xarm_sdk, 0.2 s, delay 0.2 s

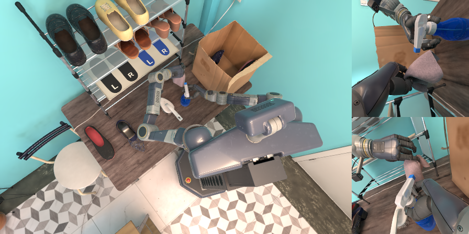R 445 132 152, -5 88 -47, 100 6 0, 37, tips 14 28 123, 21 78 124, 4 80 125, -13 76 122, -28 78 109. L 596 153 230, 73 -25 -64, 32 95 0, 0, tips 24 -63 113, 20 -83 128, 5 -41 122, -12 -67 122, -27 -69 109. Base. Camera -70 390 1467, 28 -12 -95, -24 -97 5
right.set_servo_cartesian([445.0, 132.3, 152.4, -179.4, -62.1, 92.9])
right.set_gripper_position(323)
right.move_thumb(13.9, 27.7, 123.0)
right.move_index(21.2, 78.0, 124.3)
right.move_middle(4.2, 80.4, 124.7)
right.move_ring(-12.6, 75.7, 121.8)
right.move_little(-27.6, 77.7, 109.0)
left.set_servo_cartesian([595.9, 152.7, 229.7, 179.9, 50.2, 161.3])
left.set_gripper_position(0)
left.move_thumb(24.1, -63.2, 112.9)
left.move_index(20.0, -83.2, 128.1)
left.move_middle(4.9, -40.8, 121.8)
left.move_ring(-12.3, -66.7, 121.8)
left.move_little(-27.2, -68.6, 109.5)
base.move(0.0, 0.0, 0.0)

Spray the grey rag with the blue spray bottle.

right.set_servo_cartesian([443.6, 132.7, 155.9, -179.5, -62.0, 92.2])
right.set_gripper_position(259)
right.move_thumb(16.7, 27.8, 122.7)
right.move_index(20.7, 74.8, 124.8)
right.move_middle(4.3, 81.9, 124.7)
right.move_ring(-12.6, 74.9, 121.8)
right.move_little(-27.6, 77.0, 109.0)
left.set_servo_cartesian([586.2, 160.0, 262.6, 181.2, 49.5, 163.3])
left.move_thumb(20.6, -73.7, 105.0)
left.move_index(19.7, -72.2, 127.8)
left.move_middle(5.5, -34.5, 117.7)
left.move_ring(-12.3, -67.1, 121.8)
left.move_little(-27.1, -68.4, 109.5)
